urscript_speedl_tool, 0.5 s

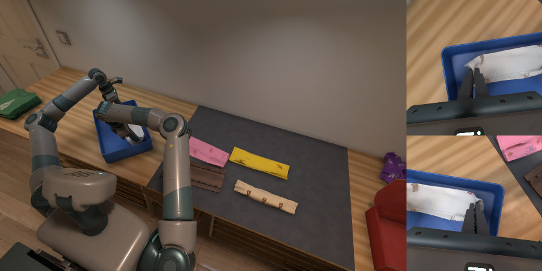R -321 864 751, 26 93 24, 47 10 -88, 3. L -424 867 954, 32 95 4, 40 -10 -91, 6. Base. Camera 1820, 3 74 67, 100 -3 0

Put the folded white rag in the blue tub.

speedl(in_tool([-0.012, 0.003, 0.036, 0.00, 0.00, 0.00]), a=5) # right
rq_move(244) # right
speedl(in_tool([-0.013, -0.003, 0.036, 0.00, 0.00, 0.00]), a=5) # left
rq_move(242) # left
set_base([0.000, 0.000, 0.000])
